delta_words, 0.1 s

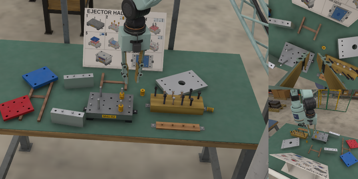R 36 931 1244, 0 100 0, 97 0 23, 36. Base. Camera 1069, 3 63 78, 100 -5 0

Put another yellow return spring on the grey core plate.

R right 36 down 28 away 30 tipaway 0
